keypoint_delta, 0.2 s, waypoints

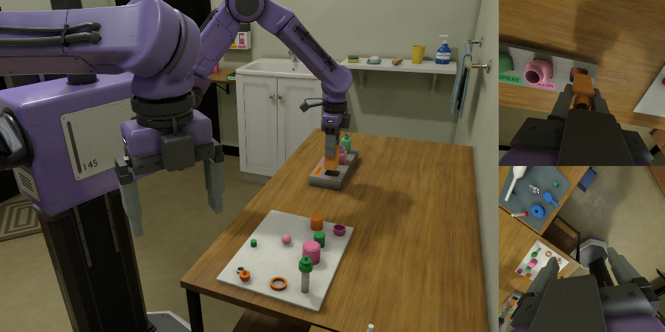R -101 265 434, 0 100 0, -89 0 -46, 94. L 233 478 1108, -1 100 0, -41 -1 -91, 38. Base. Camera 595, -1 43 90, 100 3 0

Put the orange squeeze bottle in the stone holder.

R499500499 L506500508502500505500499496 B500500500
